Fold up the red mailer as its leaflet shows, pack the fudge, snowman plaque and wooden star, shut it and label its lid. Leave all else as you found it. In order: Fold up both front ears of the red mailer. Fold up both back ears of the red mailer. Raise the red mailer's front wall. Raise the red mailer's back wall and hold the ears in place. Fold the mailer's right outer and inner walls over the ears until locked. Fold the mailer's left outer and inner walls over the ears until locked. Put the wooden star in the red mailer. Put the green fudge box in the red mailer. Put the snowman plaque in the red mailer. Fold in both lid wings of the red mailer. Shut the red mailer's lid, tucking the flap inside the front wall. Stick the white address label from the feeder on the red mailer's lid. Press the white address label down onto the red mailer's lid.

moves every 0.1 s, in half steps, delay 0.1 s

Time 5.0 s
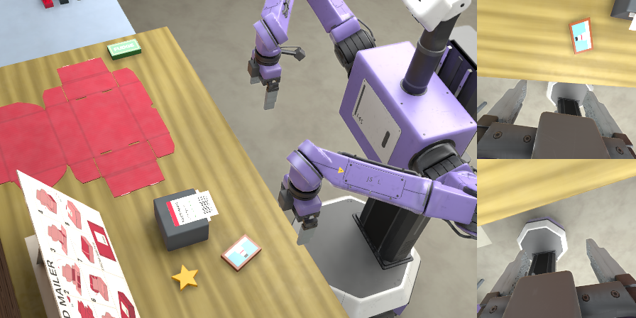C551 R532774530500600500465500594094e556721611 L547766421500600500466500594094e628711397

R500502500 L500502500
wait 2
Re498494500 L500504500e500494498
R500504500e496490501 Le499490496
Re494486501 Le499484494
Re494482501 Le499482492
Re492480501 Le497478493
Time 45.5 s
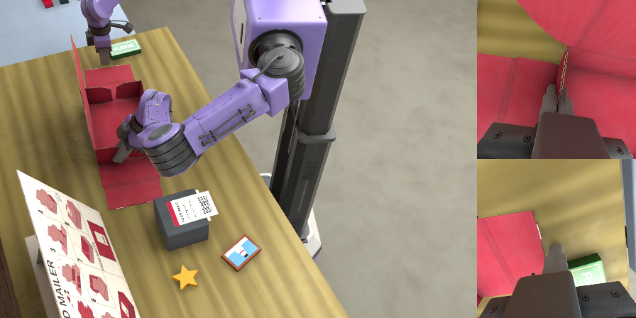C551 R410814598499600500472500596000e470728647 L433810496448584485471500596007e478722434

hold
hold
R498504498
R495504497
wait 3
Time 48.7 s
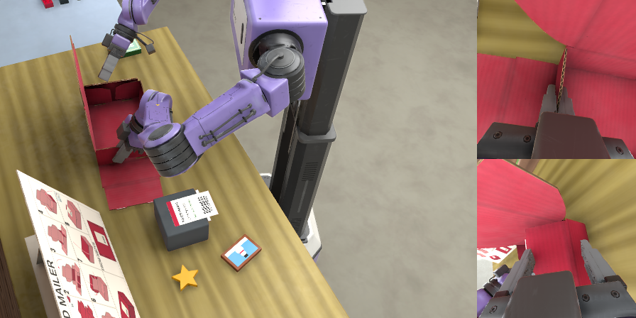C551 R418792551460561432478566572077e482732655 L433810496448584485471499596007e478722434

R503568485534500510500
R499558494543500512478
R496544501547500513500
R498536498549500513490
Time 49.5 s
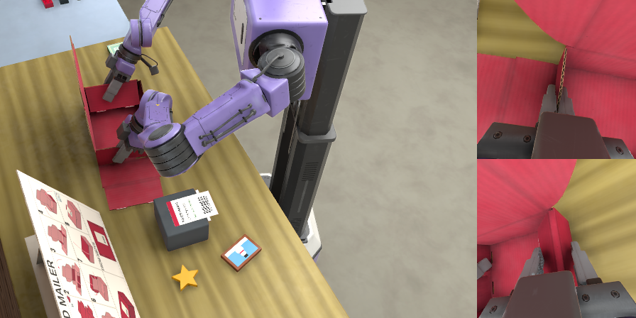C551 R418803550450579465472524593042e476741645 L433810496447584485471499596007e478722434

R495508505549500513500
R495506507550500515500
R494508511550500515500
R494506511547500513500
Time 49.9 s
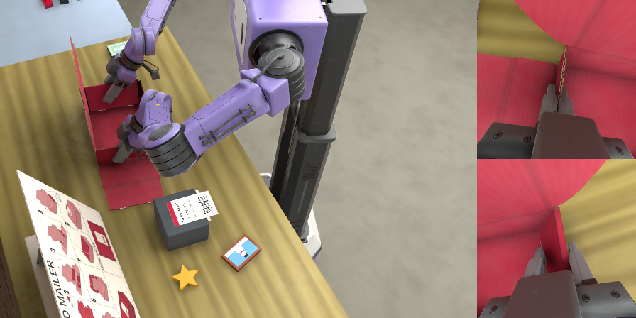C551 R418804551444582486471497596039e472745638 L433810496447584485471499596007e478722434

R494506509534500510500
R495504505519502505490
R495506507506502501490
R495508507498500498490
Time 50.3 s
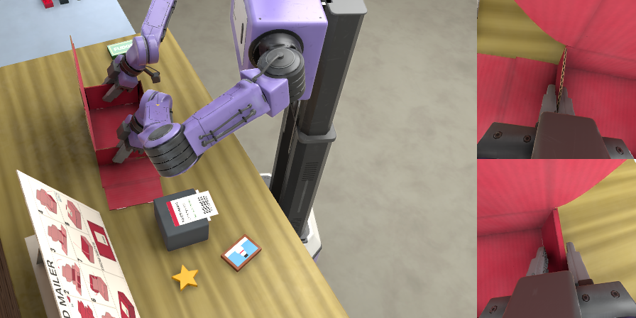C551 R417804552441580498472482594032e470746634 L433810496447584485471499596007e478722434

R494510511495500497490
R494512511493500497490
R494512511496502499490
R495514507496502499500e510504508
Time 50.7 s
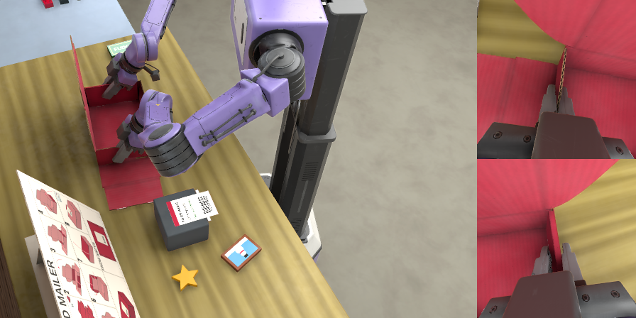C551 R417804554442581494471487595019e471744637 L433810496447583485471499596007e478722434

R496520503487502494503e513502516
R496528501476502492500e519500523
R496538501476500492500
R494536503
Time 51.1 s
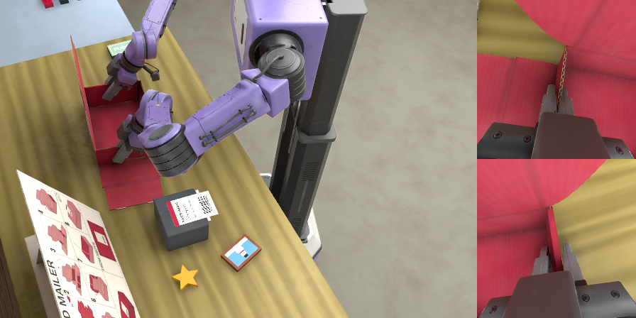C551 R417806553444582488472495596022e472745638 L433810496447583484471499596007e478722434

R496528503493500497500
hold
R497512505
hold
hold
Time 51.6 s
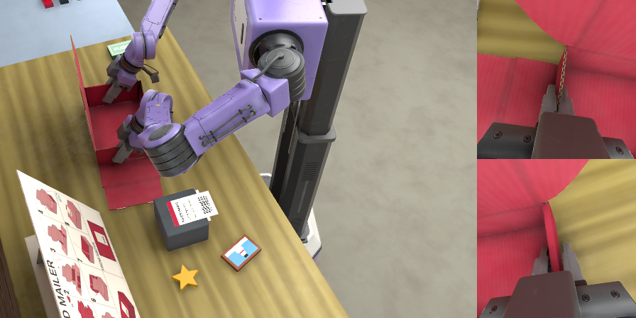C551 R417809553445582483471500596022e474745640 L433810496447583484471499596007e478722434

R497508505500500500485
R497506505
hold
R496506503500500500497
R496510503
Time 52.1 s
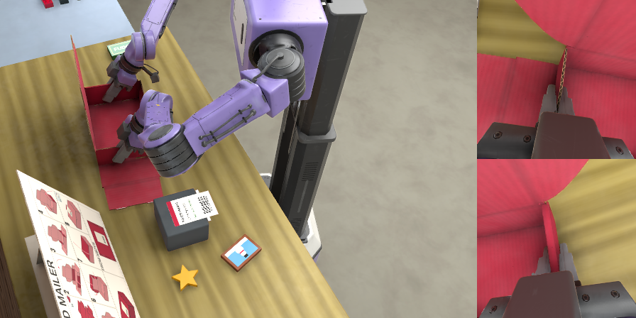C551 R417809554445582484471500596013e474745640 L433810496447583485471499596007e478722434

R496516503
R496522503
R496528503
R496534503
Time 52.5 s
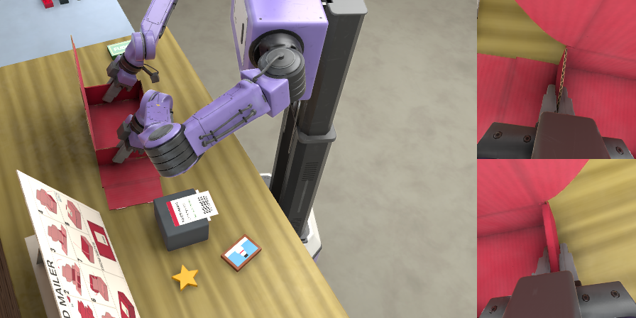C551 R417809554445582484471500596013e473744640 L433810496447583484471499596007e478722434

R496540503
R496542503
R496544503500500500510
R494544503500500500508
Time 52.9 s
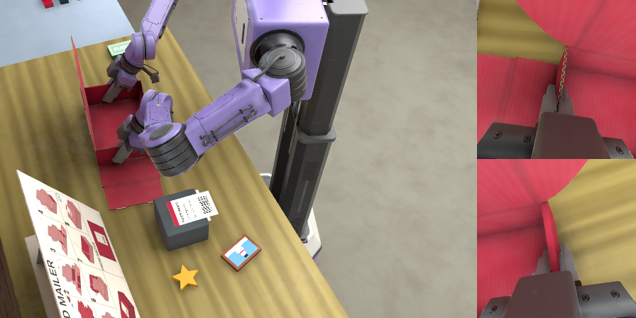C551 R417809554445582484471500596014e473744639 L433810496447583484471499596007e477722434

R494542503
hold
hold
hold
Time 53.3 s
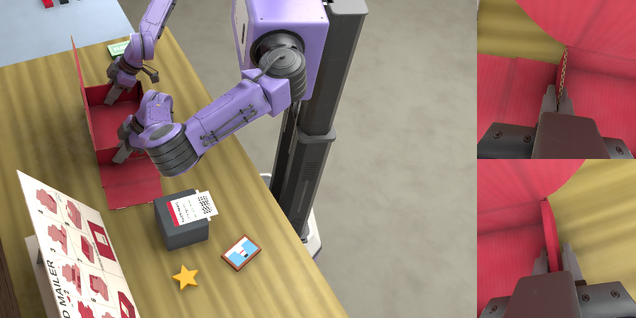C551 R418810554448584484471500596022e473744639 L433810496447583484471499596007e478722434

hold
R491536504
R491534504
R491518504
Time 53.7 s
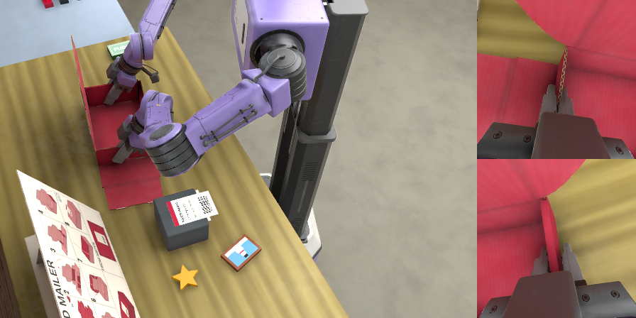C551 R418810554449584484471500596022e473744639 L433810496447583484471499596007e478722434

R491502504
R491498504498502511500
hold
hold
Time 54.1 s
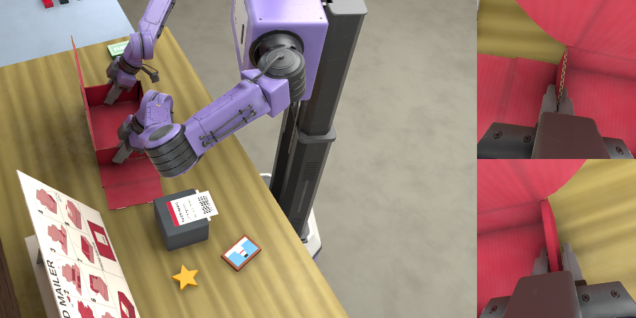C551 R418810554447584484471500596022e473744639 L433810496447583484471499596007e478723434

hold
hold
R494504501498500502485
R496502501
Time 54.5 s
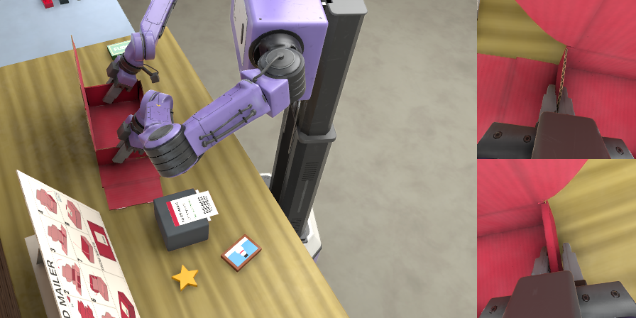C551 R417809554446582484472500596022e473744640 L433810496447583484471499596007e478722434

hold
R494504501500500502497
R494508501
R494514501e506508499
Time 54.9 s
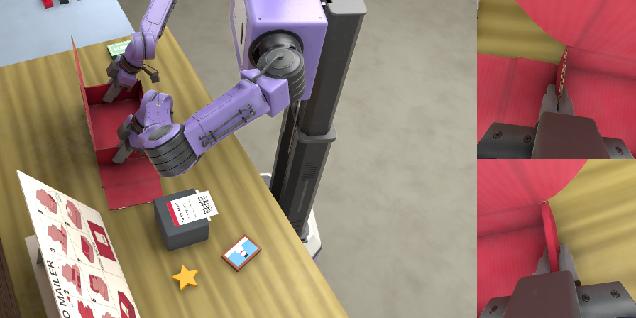C551 R417809554446582484472500596013e473744640 L433810496447583485471499596007e478722434

R494520501
R494526503
R494532503
R494536503
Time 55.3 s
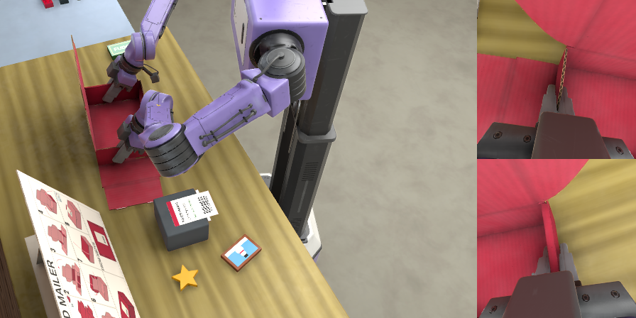C551 R417809554445582484471500596013e473745639 L433810496447583484471499596007e478722434

R494540503
R494544503498500500510
R494544503498500500508
hold
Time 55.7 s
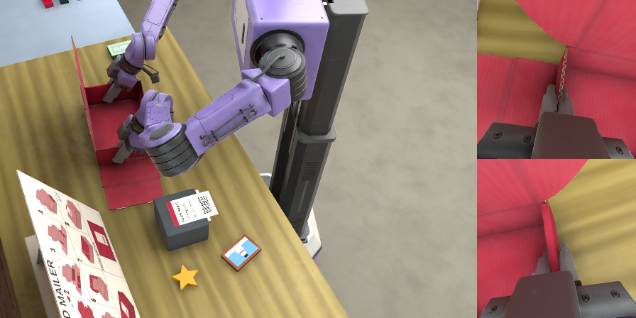C551 R417810554446583484471500596024e473745639 L433810496447583484471499596007e478722434

hold
hold
hold
hold
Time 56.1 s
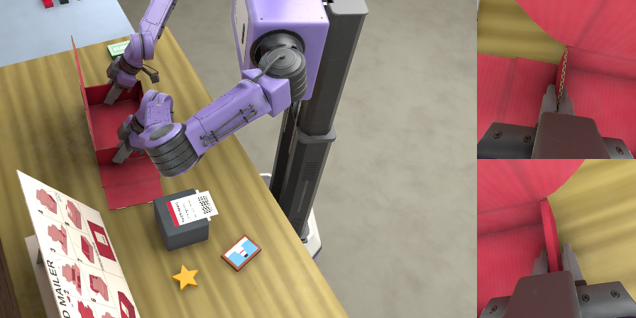C551 R418810554448584484471501596022e473744639 L433810496447583484471499596007e478722434

R490536502
R490534502
R490518502
R490502502
R490500502
R492500501
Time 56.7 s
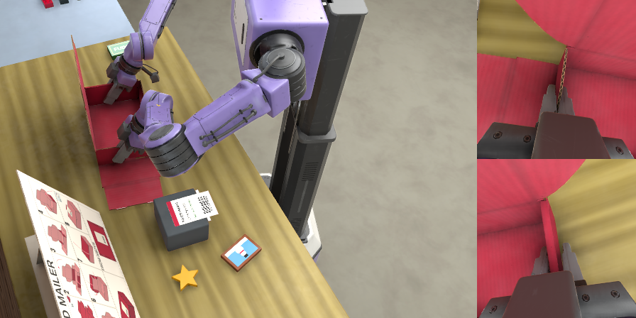C551 R418810554448584484471501596022e473744639 L433810496447583484471499596007e478723434

R492504501
hold
hold
R494502501
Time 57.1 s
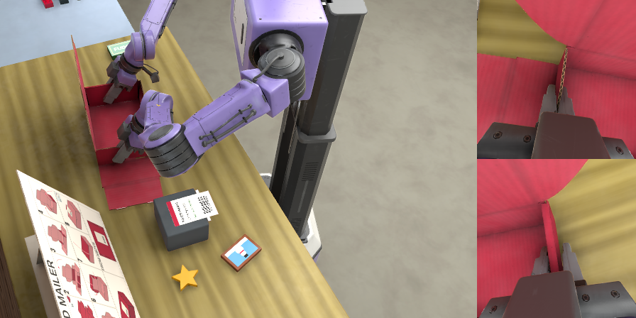C551 R417809554446582484471500596022e473744640 L433810496447583484471499596007e478722434

R494498501500500502500
R494498501500500502485
hold
hold
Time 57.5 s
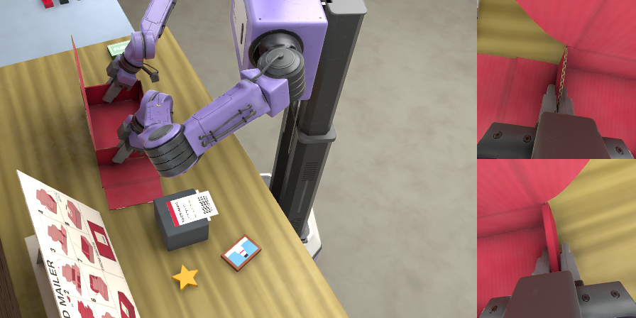C551 R417809554445582484471500596013e473744640 L433810496447583485471499596007e478722434

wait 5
R496510501
R496518501
R496524501
R496530501
R496536501e509516494
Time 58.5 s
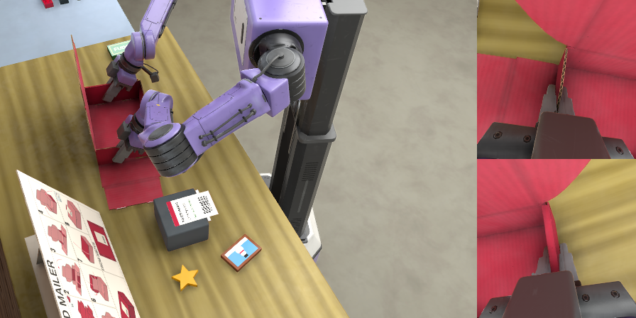C551 R417809554445582484471500596013e473744640 L433810496447583484471500596007e478722434

R496542503500502500508
R496546503
R496548503
R496544501
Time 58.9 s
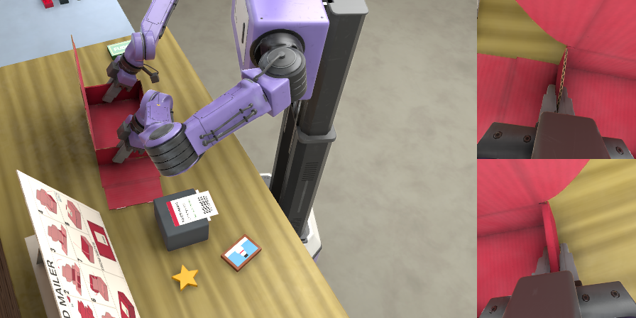C551 R417810554446583484471500596014e474745639 L433810496447583484471500596007e477722435

hold
R494542501
hold
R494540501499500504500
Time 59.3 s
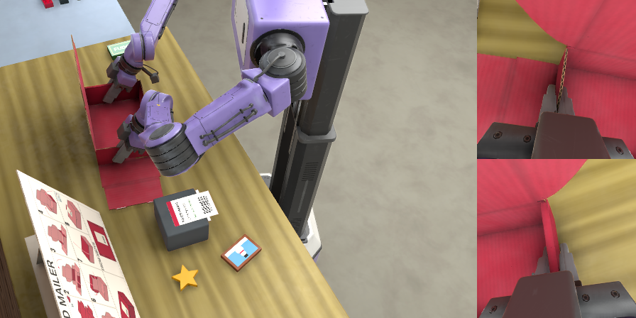C551 R417810554446583484472500596014e473745639 L433810496447583484471499596007e477722434

hold
R494540501
hold
hold
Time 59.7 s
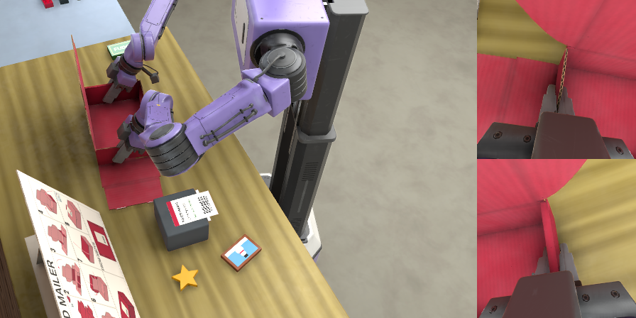C551 R417810554446583484471500596014e473745639 L433810496446583484471500596007e477722434

hold
hold
hold
R494542501499500504509
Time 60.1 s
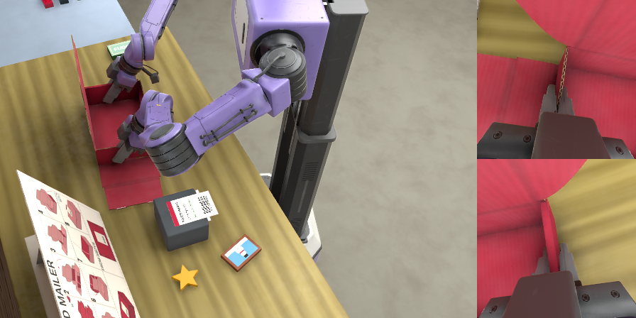C551 R417810554447583484471500596014e473745639 L433810496446583484471500596007e478722434

R494546501
R494546501
R494548501
hold
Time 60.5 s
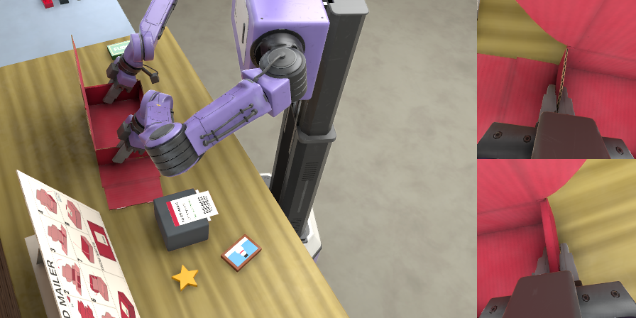C551 R417810554447584485471500596014e473745639 L433810496446583484471500596007e477722434

R492508500500500498500 L492506500500500498500
hold
R492506500
hold
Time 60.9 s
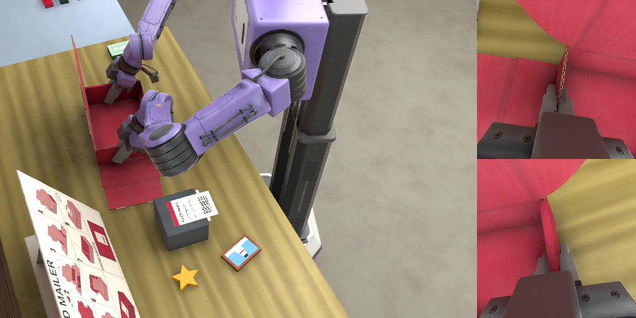C551 R417811554449585485471500596014e472744639 L432810496446583484471500596007e478722434

R498506498499500504500 L500506500
L500508500500500500509
R498508498 L500512500
R498510498 L500518500
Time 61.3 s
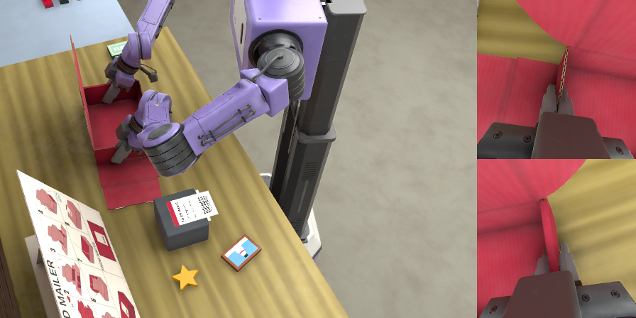C551 R417810554449585485471500596014e472744639 L432810496447583484471500596007e477722434

R498514498 L500522500500500500500
R498520498 L500524500
R498526498 L500524498500500500509
R498532498 L500522498
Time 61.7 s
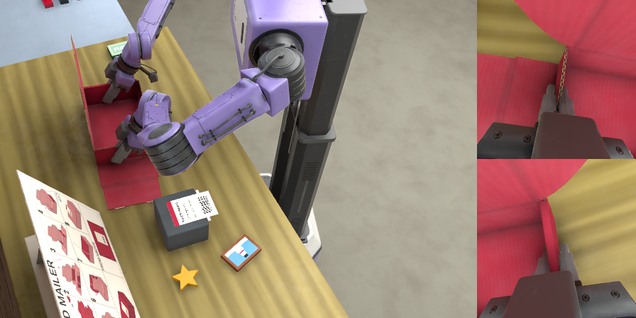C551 R417810554449585485471500596014e472744638 L432811496447584485471499596008e477722435

R498536498 L500520498498500502500
R498540500
hold
R496532501
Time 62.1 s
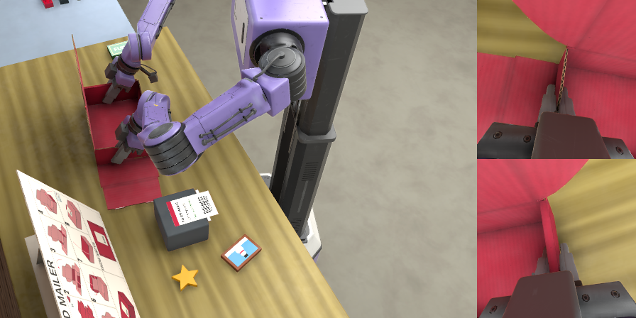C551 R417811554449585485471500596014e472744638 L432811496448584485471499596008e477722435

R496516499 L500516500
R496504499
hold
R496502499
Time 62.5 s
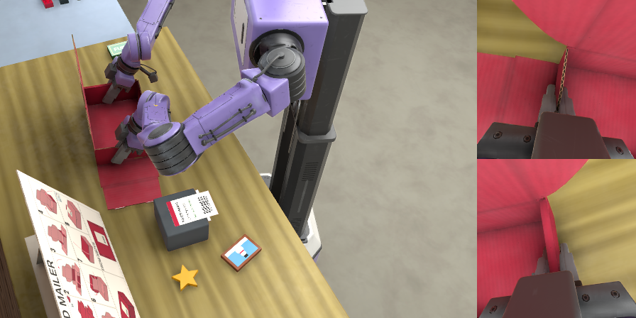C551 R417811554450585485471500596014e472744639 L432811496448584485471499596008e477722435

R498504498
hold
hold
R498510498498500502490e508508499 L502514498499500504522
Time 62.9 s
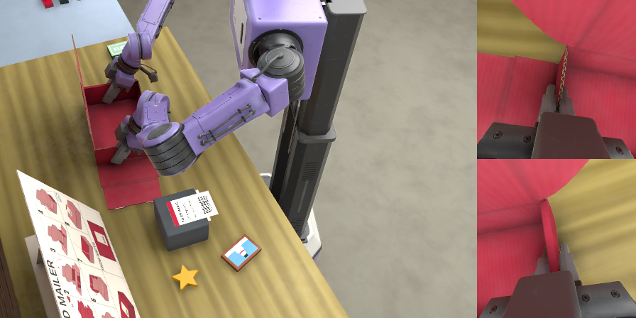C551 R417810554449585485471500596014e472744639 L432811496448584485471499596008e477722435

R498514498 L504508499
L514474499
R498516500 L525432503
L533394504e512452469
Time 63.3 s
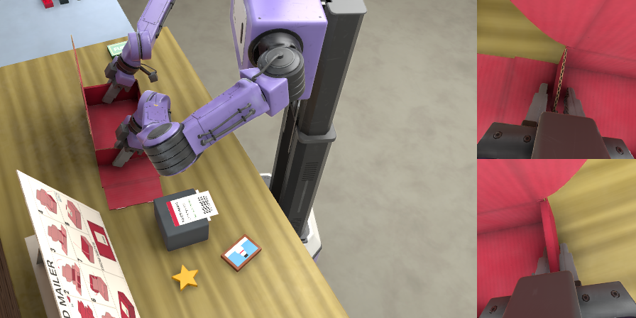C551 R417810554449585484471500596013e473744639 L434808496448584485471499596030e478721433

L534380498498500500493e519444462
L535412469502500487500e542450441
L533452437505500473492
L532490409511500461500
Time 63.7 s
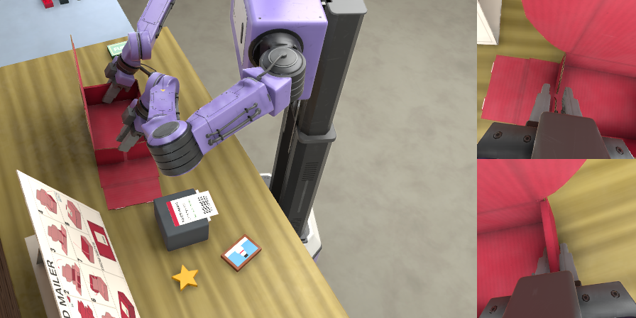C551 R417810554449585484471500596013e473744639 L439793493451586486472500596015e483713426

L531508394514500457494
L532516388514500455500
L532518388513500453493e592486440
L530522390513500453500
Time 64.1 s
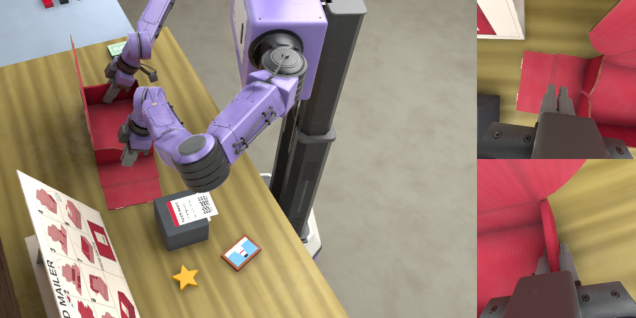C551 R417810554449585485471500596013e473744639 L444794478470595491472500596000e494709416

L531532394514500455500
L527556403513500461500
L524582414509500470500
L517602440506500478500
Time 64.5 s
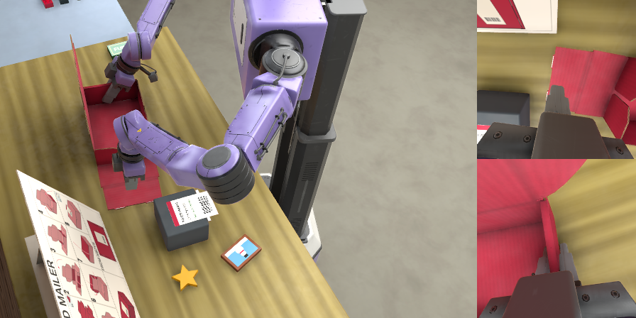C551 R417810554449585485471500596013e473745639 L449801460495600499472499596000e506709409

L508604466e482536512
L504578487
L499546496
hold
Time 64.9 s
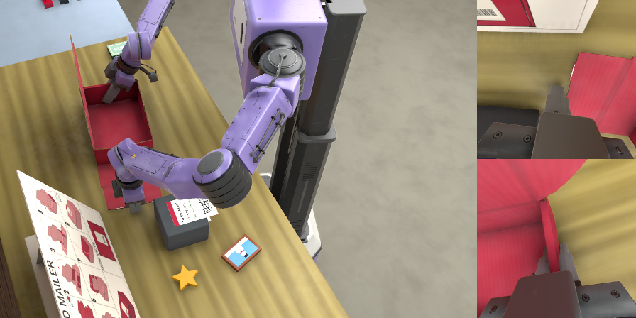C551 R417810554449585485471500596013e473744639 L451814456500600501472500596000e504713411

hold
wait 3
R498514500494500503500 L496502503
R498514500490500502500 L493498507
L489492518500500502500
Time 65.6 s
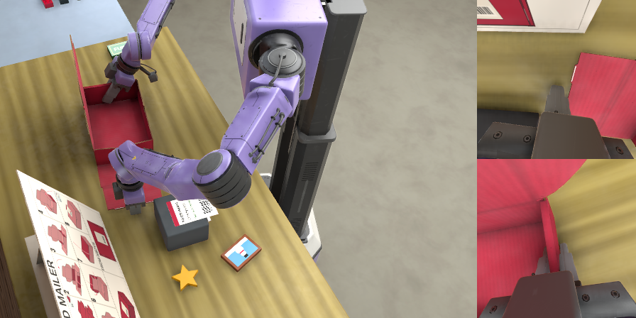C551 R417810554449585484471501596013e473744639 L450814456500600500472500596000e504713411

L485486529503500506500
L484470534509500517500
R498514498499500504500 L482454532515498528500
R500516498501500504500 L480440534521496537500
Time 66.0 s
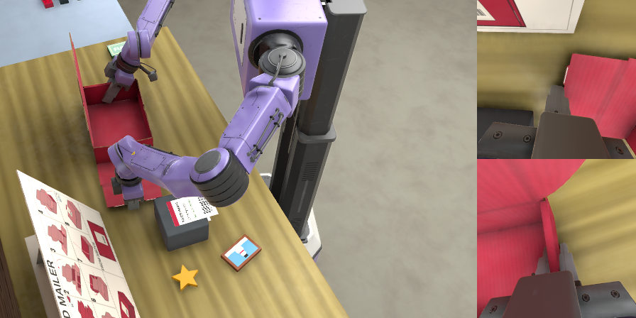C551 R416810554450585483471503596013e473744640 L449811459496600502471497596000e505712410

R501514494501500504500 L478436537524496540500
R501514494499500504500 L477434539525494544500
R501514494501500504500 L477436541525494544500
L476436547527492544500
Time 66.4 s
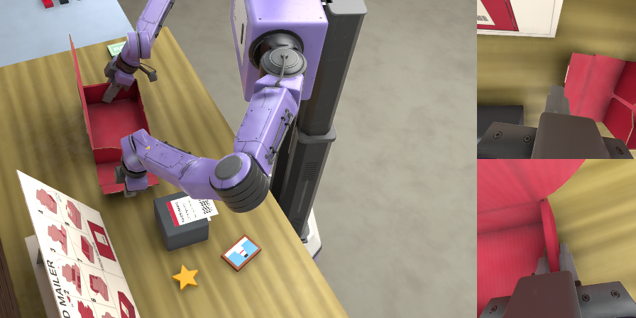C551 R416810555449585485472500596013e473744639 L446801464475596513472480594000e516710406

L475436552527490544500
L472438558526488542500
L471442564526486542510
L466448567528484540500
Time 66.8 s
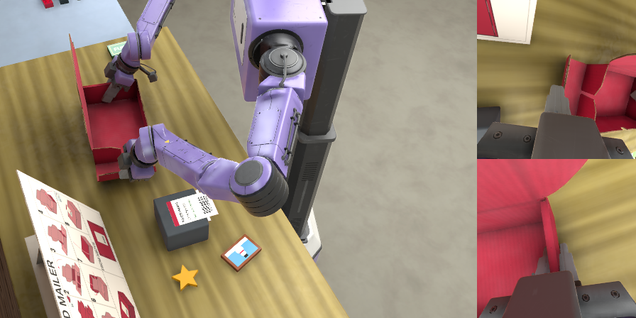C551 R416810555449585486472499596013e473744639 L442791472452585523474461588000e523711405

L461456573527484538532
L459470583528486531500
L461488595525490526525
L466510592524494518500e433546525
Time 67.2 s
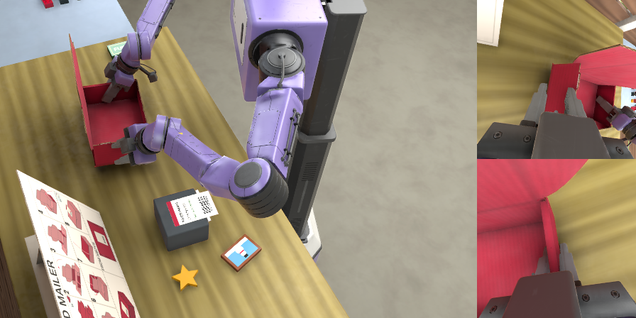C551 R416810555449585486472499596013e473744639 L437783483435570530476444579047e518713406

L473530582520496510520e440554528
L481544563515498505500e464568527
L487554547511500504500e497590525
L490560532502500502500e519604527
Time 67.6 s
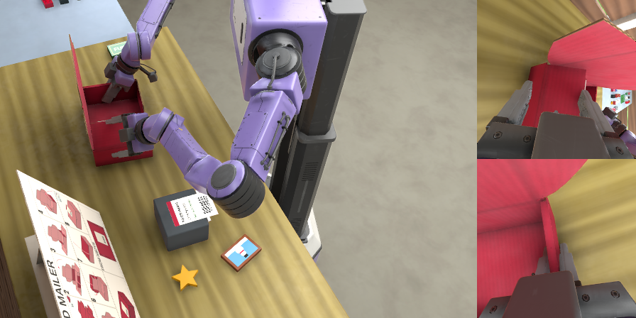C551 R416810554449585485472499596013e473744639 L433787496430562535478435572078e510723410

L492568522489500498500e510592529
L494568513474500493488e486568533
L495566507461500489500
L497556505455500486490
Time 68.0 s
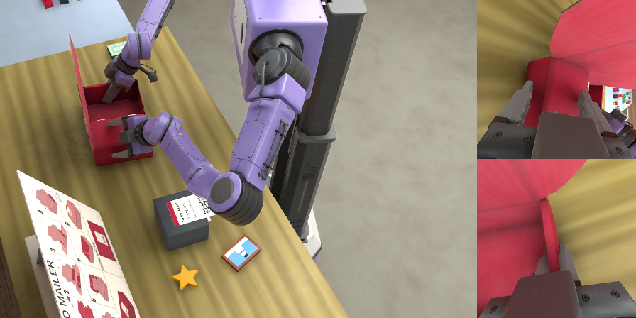C551 R417810554449585486472499596013e472744639 L432796500431565532478439576066e510736415

L498542500452500485500
L500532500452500483493
R499514496 L499522496452502483500
L500518498452502485492
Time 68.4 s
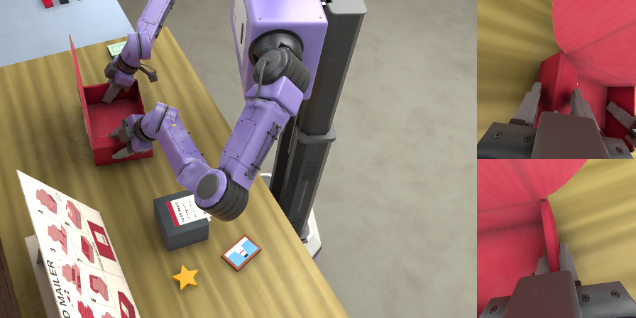C551 R417810554449585486472499596013e473744639 L432802500436576513473462588049e501739421

L499514496452502485494
L499510496452500485497
L499508494452500485500e455520553
L500506492452500485500e459522554
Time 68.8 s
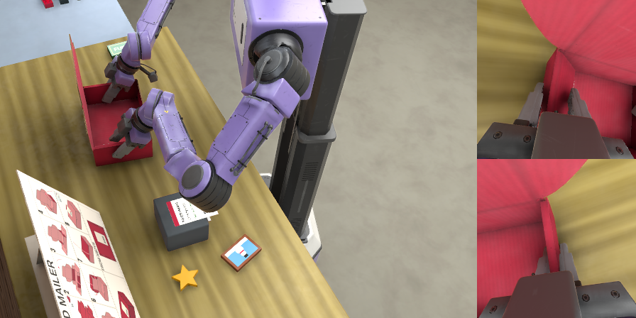C551 R417810554449585486472499596013e473744639 L432803500442581493472488595039e493742428

L500508488450500485500
L502508487455500486500
L500506490468500490500
L499504492483500495490
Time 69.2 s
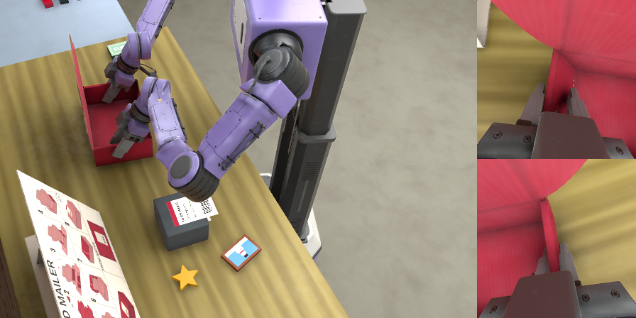C551 R417810554449585486472499596013e473744639 L432804498448581473472514595039e488745436

L499506492498500498490
L500508492506500501490
L502510487506500501490
L501512486504500499490
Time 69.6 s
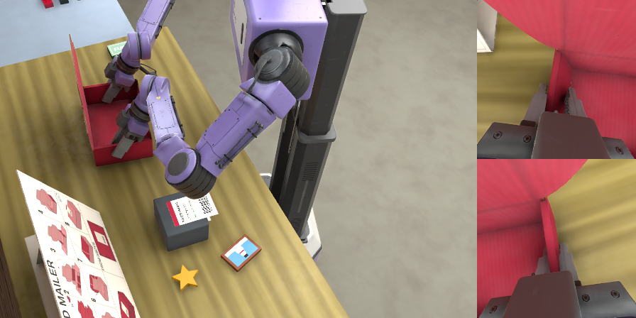C551 R417810554449585486472499596013e472744639 L433804497448581472472515595028e489744435

L502512487500500498490
L500516490502498500497
L499524492514498501500
L499526494519498503500
